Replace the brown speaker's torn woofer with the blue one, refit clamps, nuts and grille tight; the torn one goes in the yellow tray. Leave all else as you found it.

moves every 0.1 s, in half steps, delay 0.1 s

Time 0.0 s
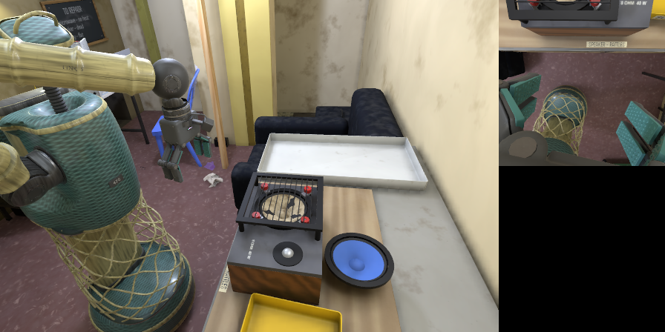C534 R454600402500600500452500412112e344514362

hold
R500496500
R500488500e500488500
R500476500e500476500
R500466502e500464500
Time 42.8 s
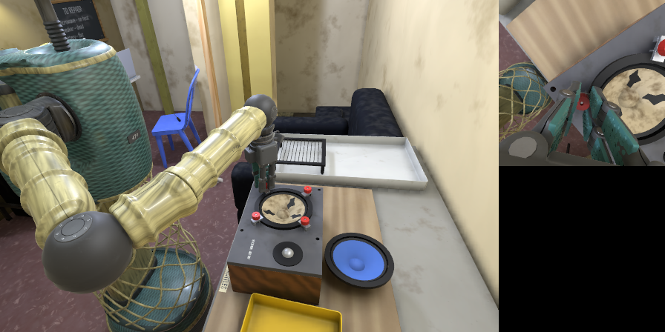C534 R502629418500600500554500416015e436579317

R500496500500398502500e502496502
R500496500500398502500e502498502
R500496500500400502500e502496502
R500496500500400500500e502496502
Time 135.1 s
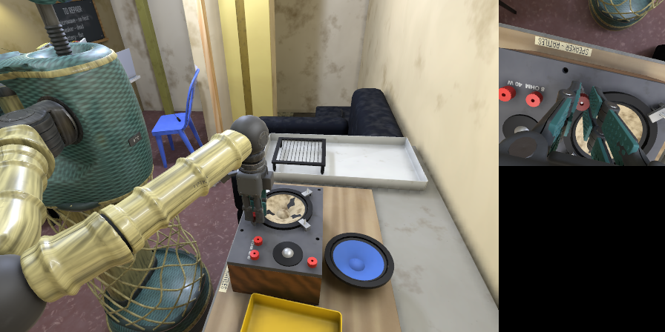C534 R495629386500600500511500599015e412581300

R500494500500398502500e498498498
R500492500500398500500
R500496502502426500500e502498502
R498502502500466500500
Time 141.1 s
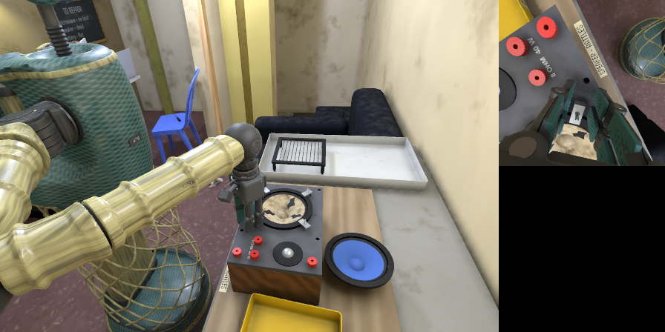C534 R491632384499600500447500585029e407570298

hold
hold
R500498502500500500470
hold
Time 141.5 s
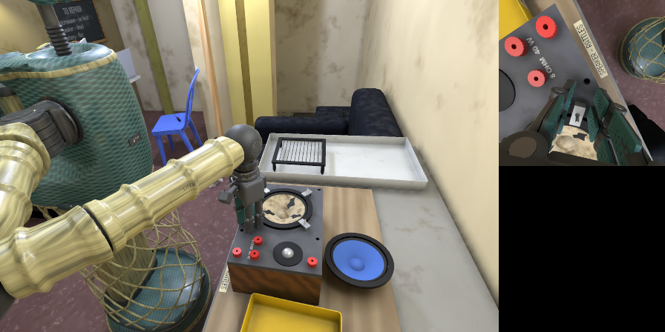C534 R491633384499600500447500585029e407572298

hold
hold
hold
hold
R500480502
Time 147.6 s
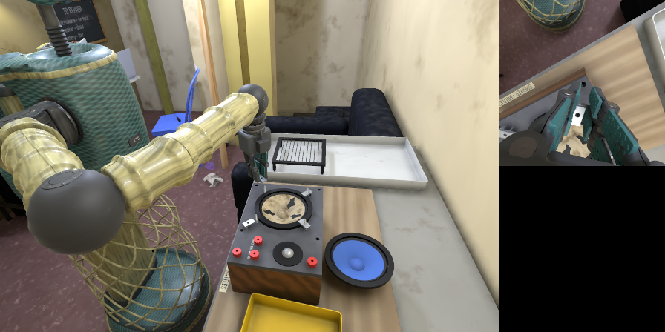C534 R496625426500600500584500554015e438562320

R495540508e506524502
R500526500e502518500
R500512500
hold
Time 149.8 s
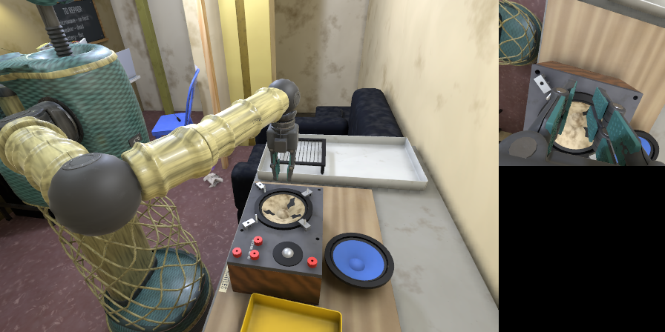C534 R519621420500600500594500467027e443559327

R582508472498584498500e524502528
R551520484498556498500e517504519
R525520494498530498500e507506509
R508510499
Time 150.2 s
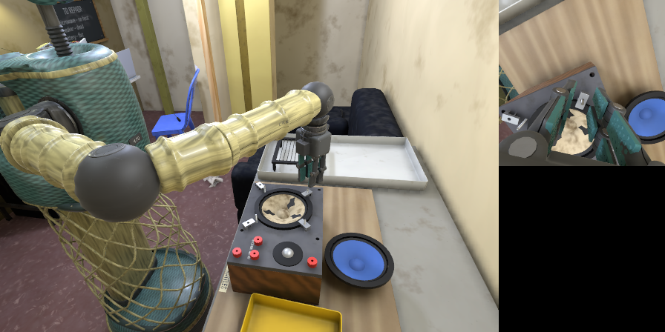C534 R536623414499600501558501419027e448559332

hold
hold
R500516500
R500532500
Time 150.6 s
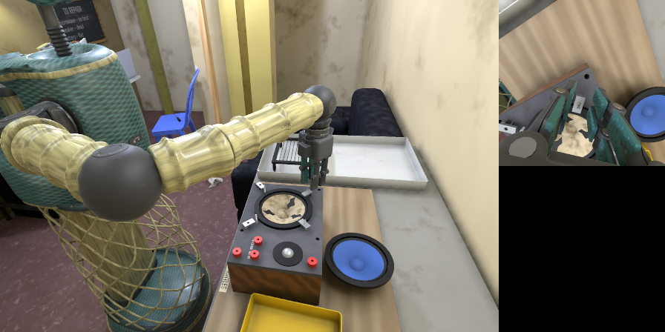C534 R537624414500600500554500416027e449560333

R500536500
R500528502e502522498
R500520502e500516498
R500514500e498506498
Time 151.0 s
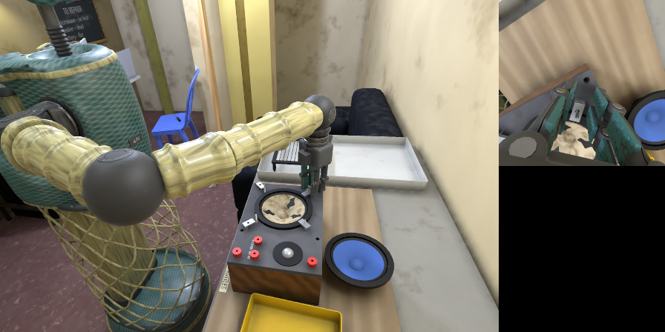C534 R537631414500600500554500416027e449563333

Re498502498
hold
hold
R500500502500500500473
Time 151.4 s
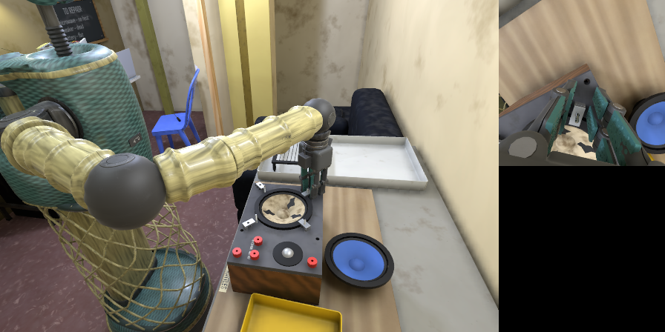C534 R537633414500600500554500416027e449564332

hold
hold
hold
hold
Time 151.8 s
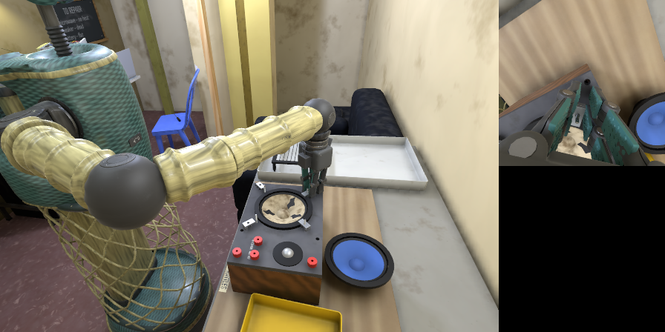C534 R537633414500600500554500416015e449564333

hold
R498480500
R500460502
R510452507e503480508
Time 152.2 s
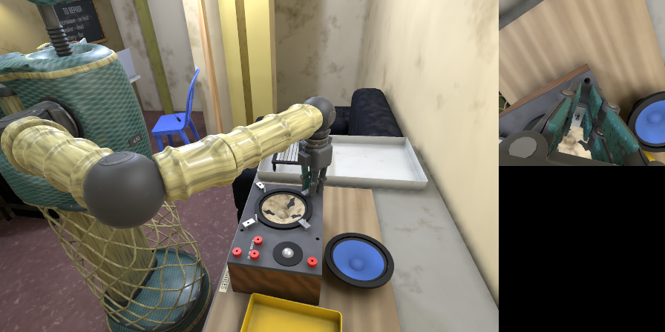C534 R537630414500600500554500416015e449563332

R517460513e511486517
R527492518e518500523
R529524518e520516524
R517544511
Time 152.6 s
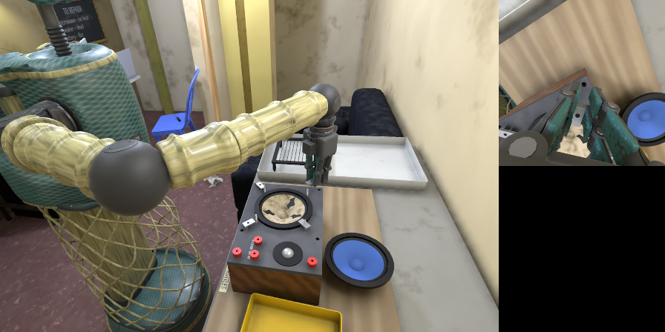C534 R542627417500600500554500416015e452562337

R506540504
R500526500
R500510500
hold
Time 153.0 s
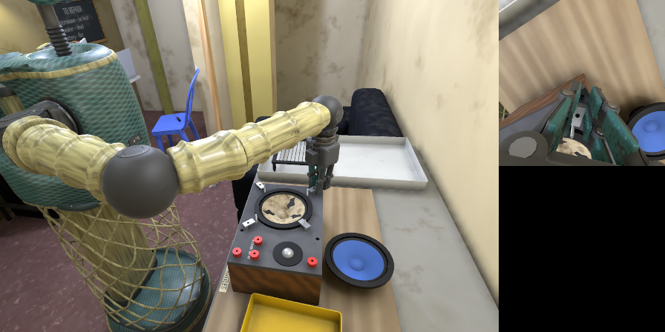C534 R543632417500600500554500416015e453564338

hold
R498500500
hold
R500500500500498500512
hold
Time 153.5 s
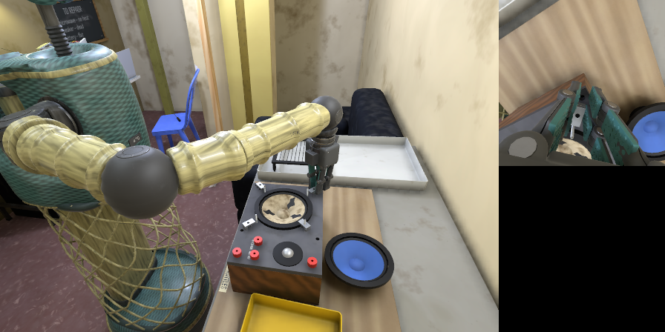C534 R543633417500600500554500416015e453564338

R500500502500500500500
hold
R500496500
R500476500
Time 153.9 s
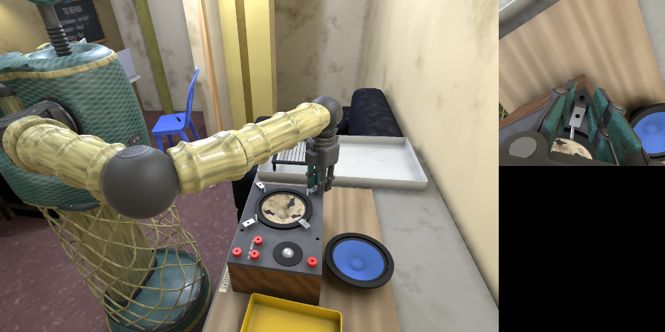C534 R543633418500600500555500416027e453564338

R498458496500506500500e494484496
R490450475500532500500e483480481
R482456451500564500500e469476464
R476470422500588500500e456478449
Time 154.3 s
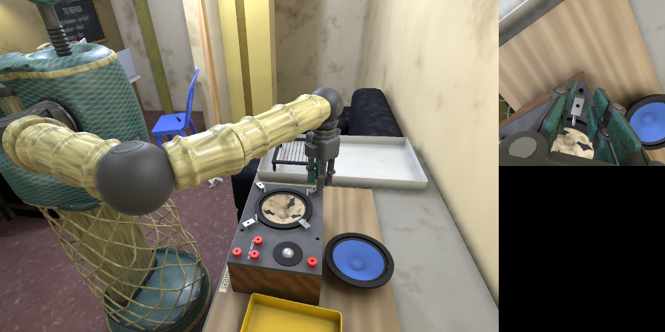C534 R542626415500600500546500411027e451561336

R469486403500600500500e444484438
R465496397500606500500e439486435
R467498397500606502500e438492439
R467500401500604502500e438494443
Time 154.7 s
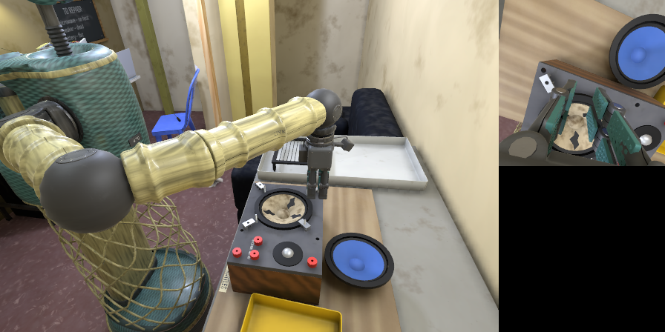C534 R536622396501600500476500403027e440557323

R471502410500596500500e442494450
R479512436500568500500e462502467
R489520463500542502500e479504482
R497516486498518502500e496506496
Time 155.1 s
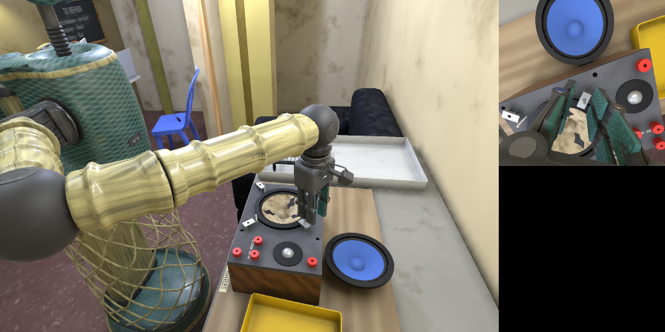C534 R530623377501600501421501439027e428556313

Re498504498
R498498502500500500500
hold
R500502502
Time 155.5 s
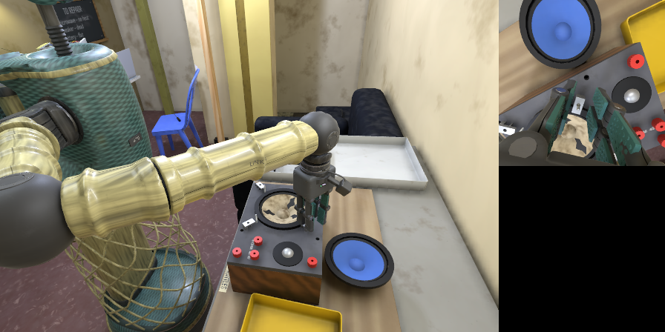C534 R529625375500600500416500445027e427557312

R500516502
R500530502
R498532502500502500500
R498528502
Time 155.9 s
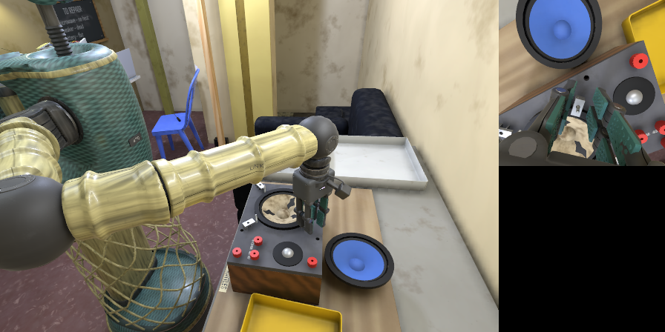C534 R529629375500600500416500445027e427559312

R500520502
R500512502
hold
hold
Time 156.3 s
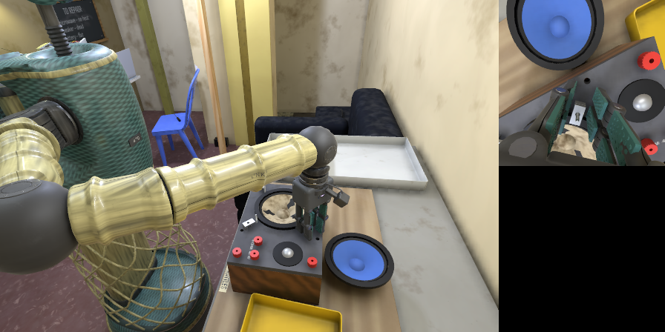C534 R529633376500600500416500446027e428560312

R500498500500500500473
hold
hold
hold
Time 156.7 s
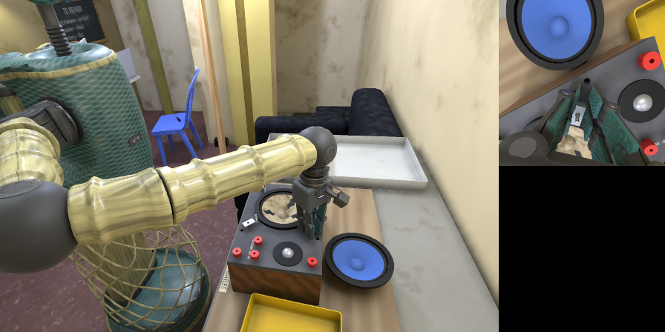C534 R529633375500600500416500446015e428560312

hold
hold
R500480502e500500500
R500462500
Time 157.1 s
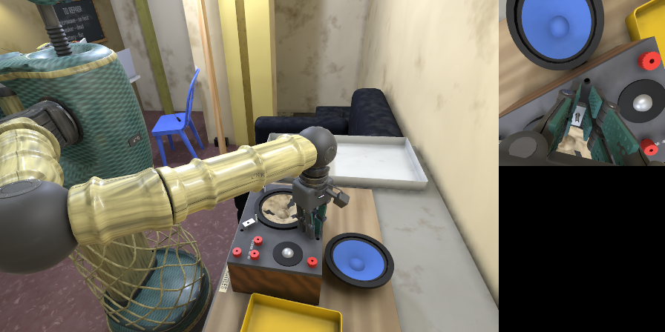C534 R529632375500600500416500446015e428560312

R505452492
R511460483
R518492473
R518526473e504516500
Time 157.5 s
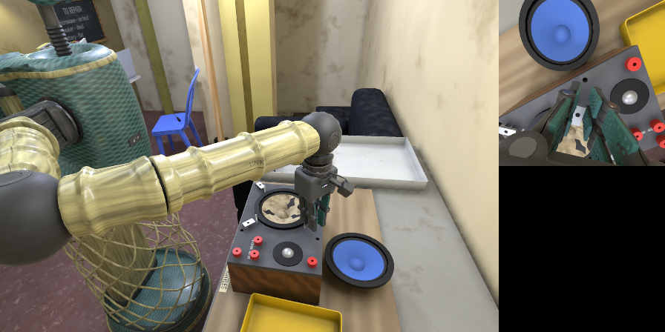C534 R531624372500600500416500446015e427556312

R511542483e502522498
R502538496e502520498
R498524502
R500510502
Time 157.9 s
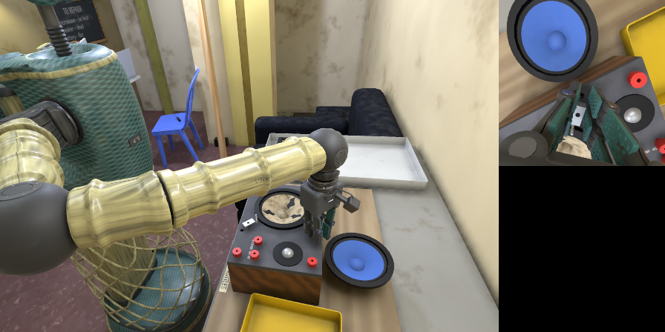C534 R532632370500600500416500446015e428560312

R500504502
hold
hold
R500500502500500500512
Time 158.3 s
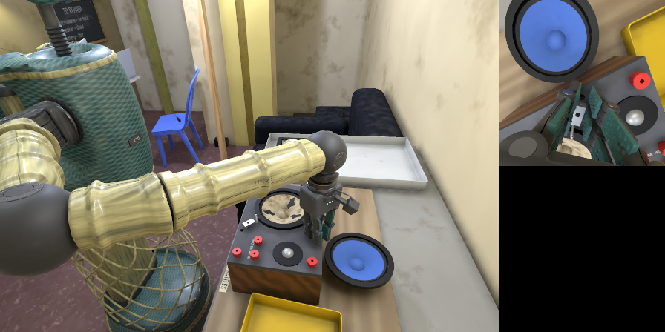C534 R532633370500600500416500446015e428561312

hold
hold
hold
R500494500
R500476500
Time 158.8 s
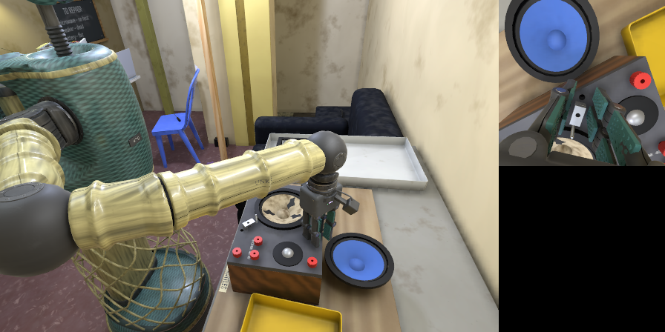C534 R532633370500600500416500446027e428561312

R498458506498498500500
R490448529498484500500e504478506
R482454559498468500500e513484513
R475472590496456502500e522484522
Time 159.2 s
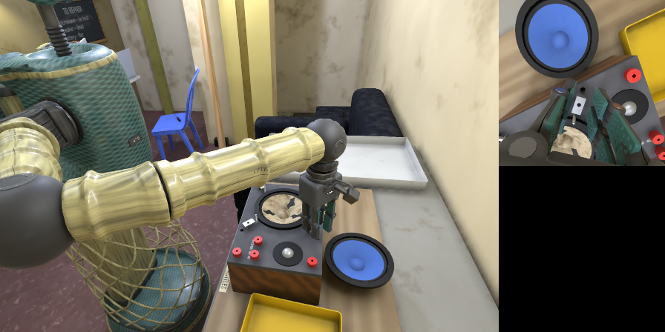C534 R532625372500600500419500442027e428557312

R468488612496448504500e532486530
R465496622496446504500e539490537
R463498622496446504500e545492543
R465500616496448504500e545492545
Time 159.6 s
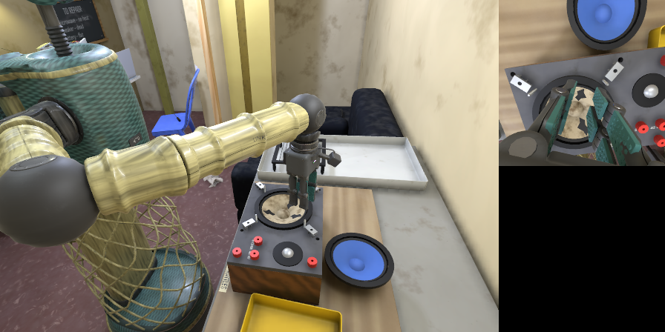C534 R525622395499600496445497417027e434554319

R468504604498454504500e541496543
R479516571498468504500
R487526537500480502500
R495518512
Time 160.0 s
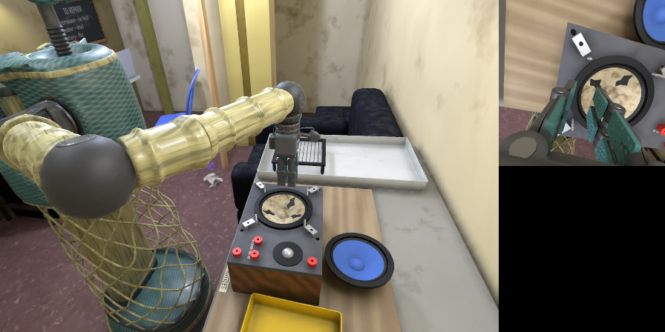C534 R518623416499600493475493403027e443553328

R498506502
hold
hold
R500514498500500502500
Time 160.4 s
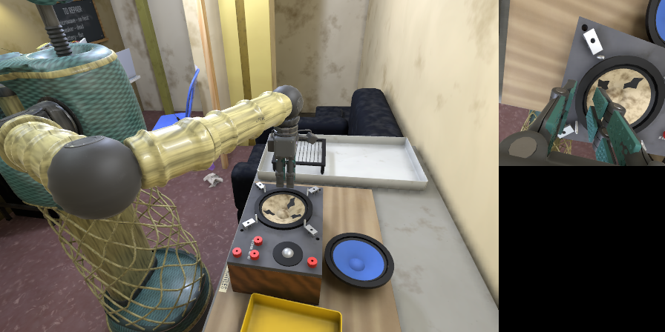C534 R518625418499600493479493402027e444554328

R500530496e504518500
R500534498e504520500
R500528500e502518498
R500518500
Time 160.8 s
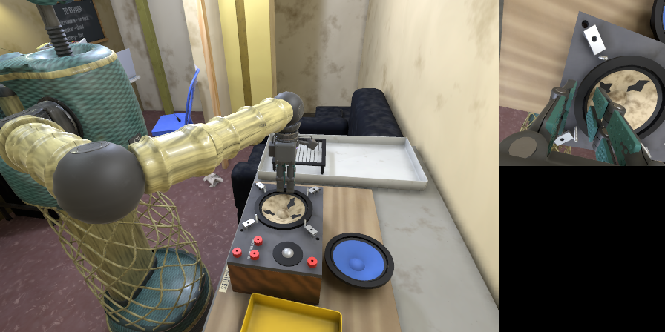C534 R518631417498600493479493402027e444557328

R500512500
hold
hold
R500500500500500500473
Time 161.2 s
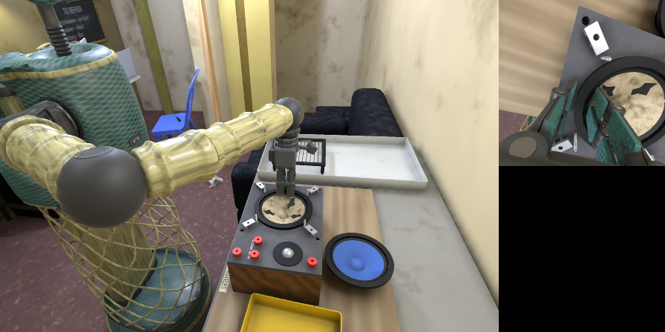C534 R518633417498600493479493402027e444558328

hold
hold
hold
hold
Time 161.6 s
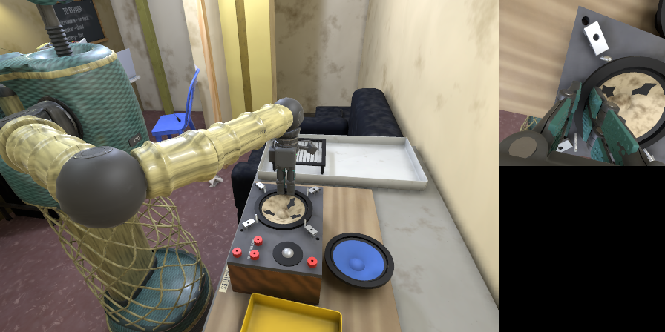C534 R518633417498600493479493402015e444558328

hold
R500486500506500498500
R500470496516500495500
R499454492525500494500e459510455
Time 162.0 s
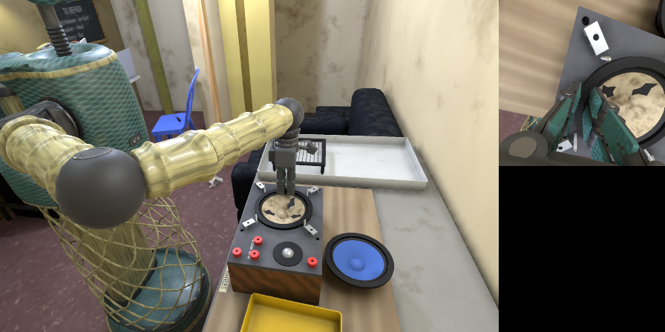C534 R518632417499600497479497402015e442558325

R495448488531500494500e452518448
R495446486532500494500e446518446
R495442482533500492500e444520448
R493444479533500492500
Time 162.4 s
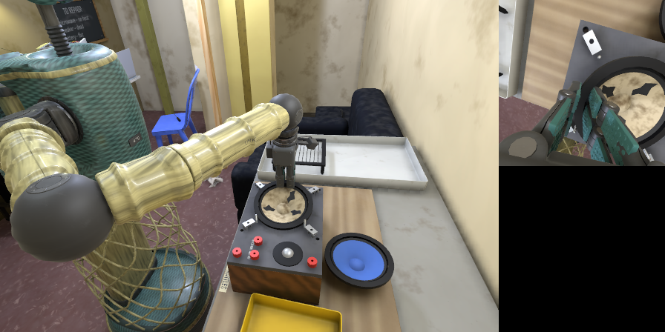C534 R518624414503598518479519404015e433562316

R494448477533500492500
R496452478531500492500
R495454480529500494500
R493452481529500494500e454530469
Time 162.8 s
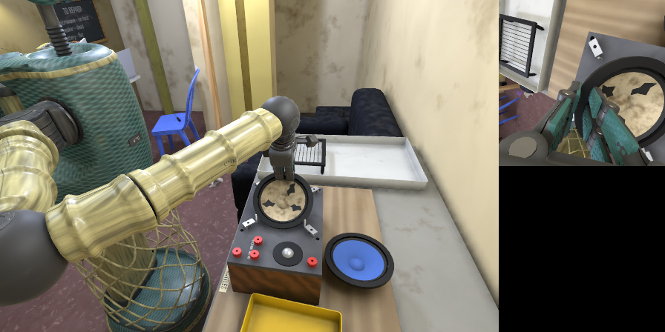C534 R517614410510590543481544412015e421568306

R493448479529500494500
R494442475531500492500
R496436474529500492500
R496432478527500494500e467518482
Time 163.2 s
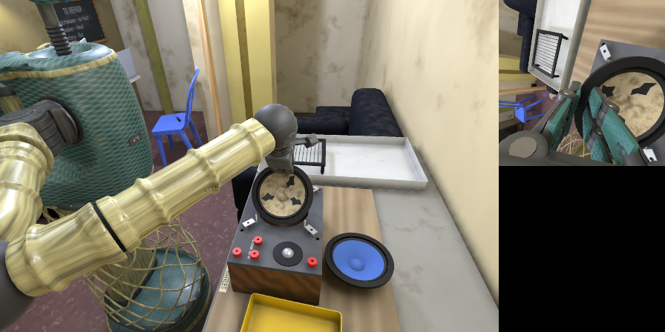C534 R515604405514577563483564425015e411574299

R495438484520500495500
R497460490512500497500
hold
hold
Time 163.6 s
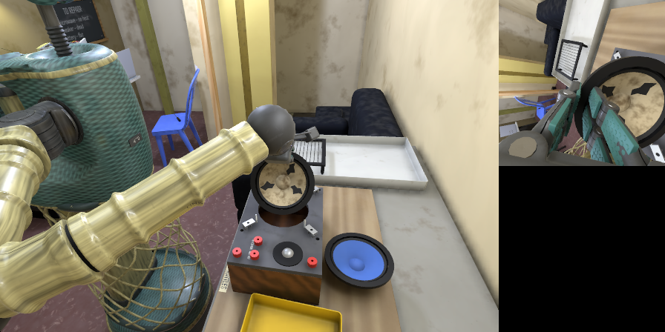C534 R515592401516565574486576436015e405577296

hold
hold
R495488482
R495484460
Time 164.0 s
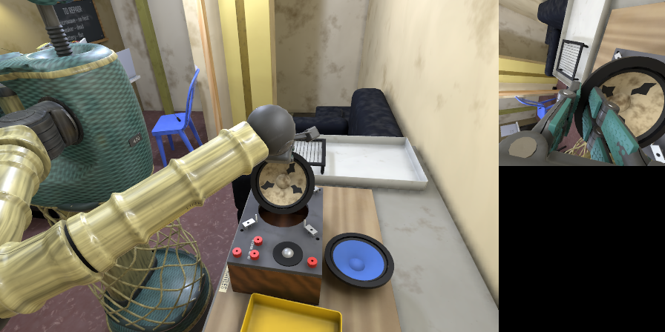C534 R515593401516565574486576436015e404577296

R495486435e471500486
R494492417e465510485
R493496403
R492496393
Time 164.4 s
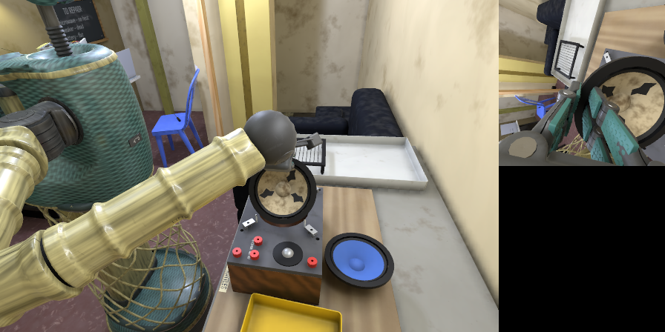C534 R514591388516565574486576436015e399577293

R490494391498500500500e459500485
R490494389e465504487
R492496389e467500488
R494496389e473500492
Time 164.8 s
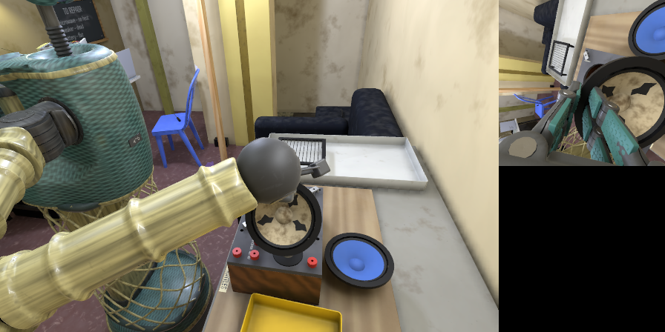C534 R512591361516566574485575436015e388578289

R492502391e475504492
R492508393e478500492
R492524397498500500500e480504495
R493534399e486514497
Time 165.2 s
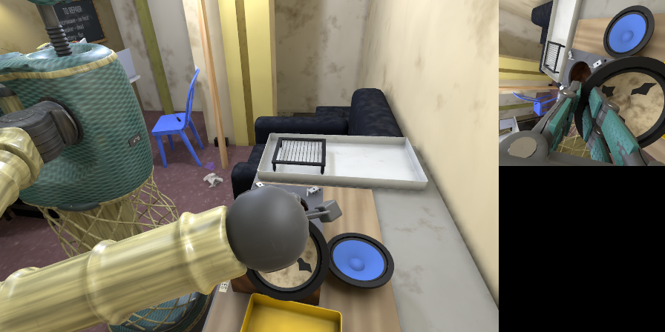C534 R511592341516566574486575436015e384578288

R494552411
R493572427
R494584447
R496586468
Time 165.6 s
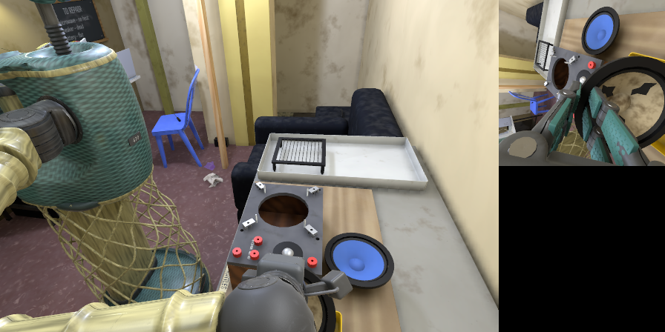C534 R509604321516566573486575435015e381582288

R497578486e496530502
R498560496
R498548502
R498538504496500502500
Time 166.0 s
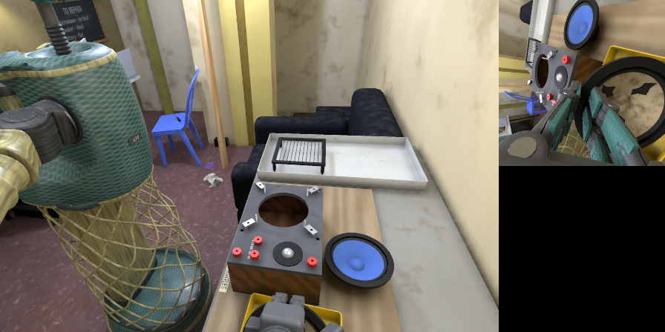C534 R509622316516566573486575435015e380587288

R501532512488500503500
R502528522482500505500
R504520530476498504500
R506512531474500504500
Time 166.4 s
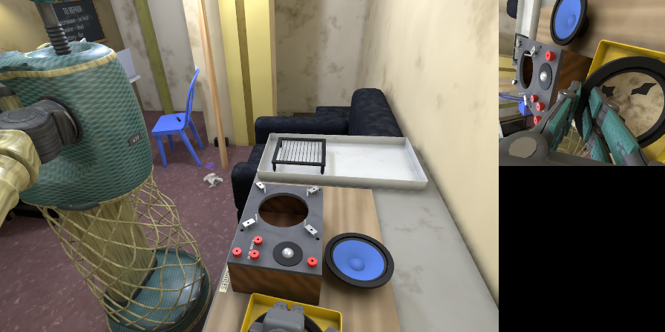C534 R509631318515572568484570430015e380588288

R506508532471500506500e516492503
R504508532469500508500e524492506
R506508532467500508500e526482506
R506510531465500507500
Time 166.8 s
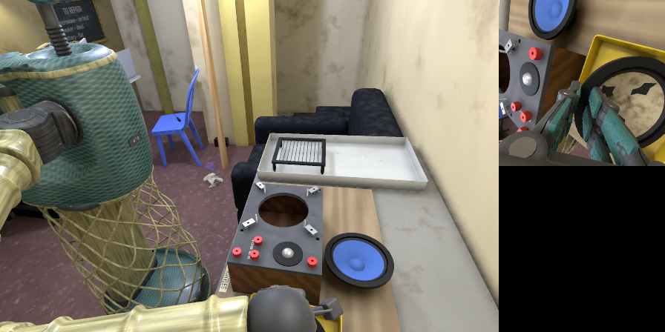C534 R511635325510587548481550415015e385584289

R504514528463500507500
R504514526463498507500
R502518522463500509500
R503520518465500507500e541492515
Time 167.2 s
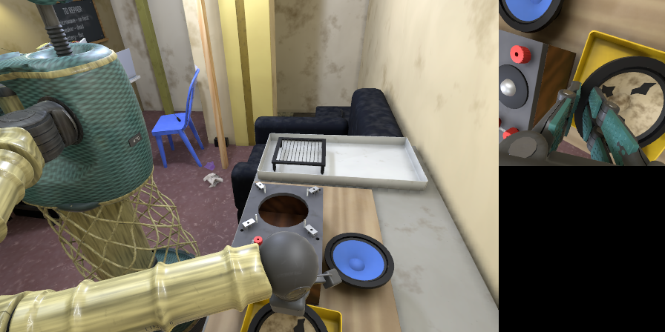C534 R512639330506596527480528406015e390581290

R503520514465500507500
R501520512469500506500
R501518512476500504500
R501514514482500505500
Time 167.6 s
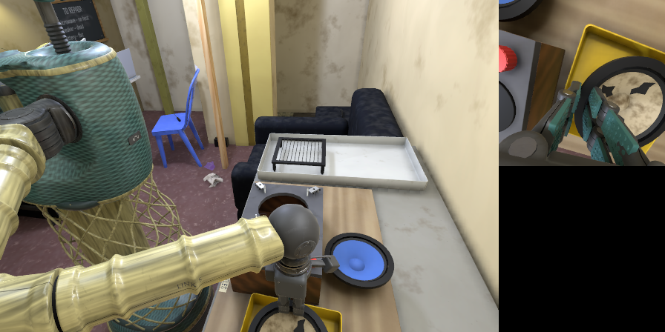C534 R513645333500600501478501402015e399579294

R501510512488500503500
R501504508494500502500
R500500504
hold
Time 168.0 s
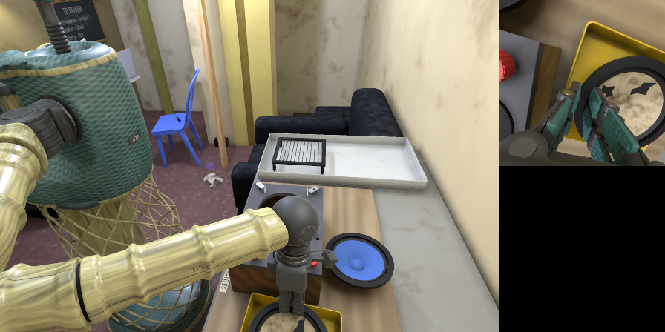C534 R513647335499600493478493403015e402578295

R500498502498500500500
hold
hold
R500494502
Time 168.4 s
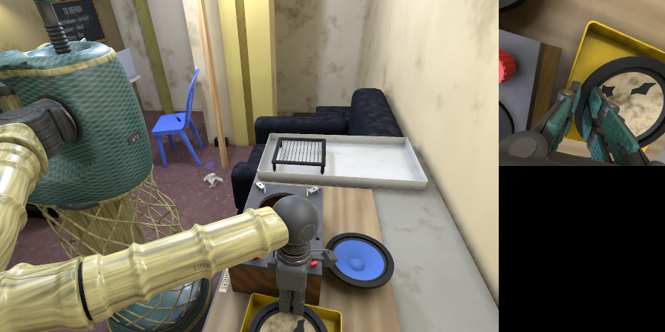C534 R513648335498600493479493403015e402578295

hold
hold
hold
R500500502498500500513
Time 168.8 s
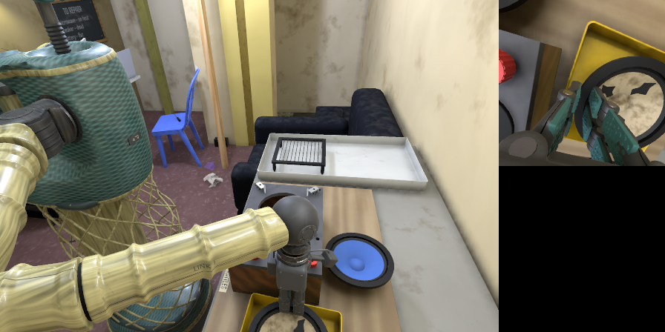C534 R513648335499600493478493403015e402578295

hold
hold
hold
R500498502
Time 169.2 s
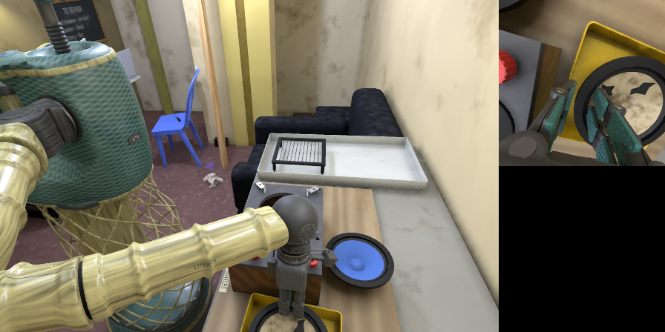C534 R513648335499600492478492403028e402578295

R500484502
R500464504
R500440504e498480500
R501424508e500478500
